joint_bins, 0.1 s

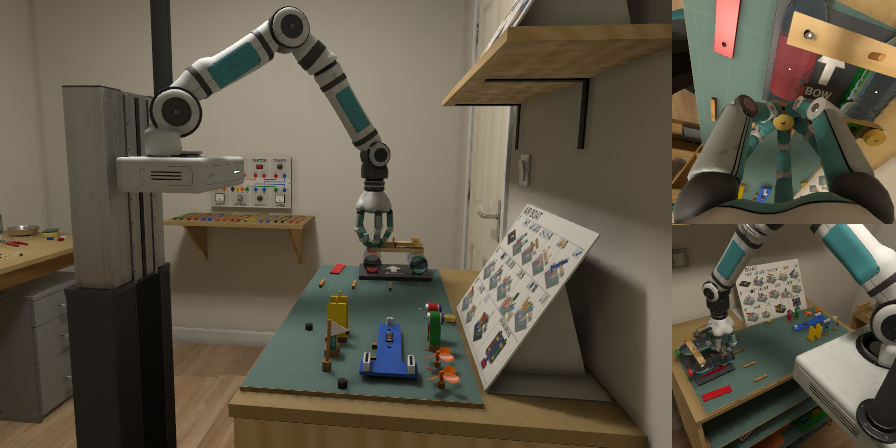R joints -27 46 100 0 34 64, 539 249 979, 0 0 -100, 80 -60 0, 19, tips 0 -18 146, 16 -5 146, 11 14 146, -10 14 146, -17 -5 146. Torso joints 861. Base. Camera 601 -1149 1245, -12 98 -15, 99 12 1

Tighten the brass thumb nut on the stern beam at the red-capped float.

128 128 129 127 127 168 7 128 128 128 128 128 128 128 128 128 128 128 128 128 128 128 128 128 128 128
